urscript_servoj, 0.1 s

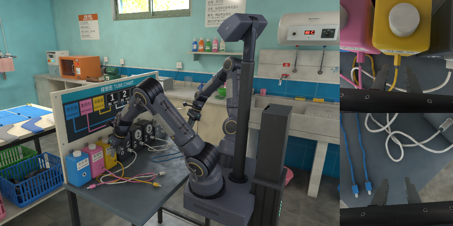R joints 5 13 -23 113 12 42 -88, 406 -322 114, 23 28 -93, 78 -63 0, 30. L joints -4 36 3 95 -42 35 34, 575 178 103, 38 0 -93, -1 -100 0, 30. Torso joints 516. Base. Camera -292 976 691, 52 -80 -31, -84 -54 -1
servoj([0.0898, 0.2189, -0.4024, 1.9769, 0.2101, 0.7375, -1.5424]) # right
rq_move(184) # right
servoj([-0.0754, 0.6212, 0.0556, 1.6647, -0.7356, 0.6127, 0.5934]) # left
rq_move(185) # left
set_torso([0.516])
set_base([0.000, 0.000, 0.0000])

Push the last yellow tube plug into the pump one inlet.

servoj([-0.0263, 0.2402, -0.3557, 2.0249, 0.2014, 0.7709, -1.6814]) # right
servoj([0.0255, 0.5233, 0.1049, 1.7369, -0.6904, 0.6125, 0.4519]) # left
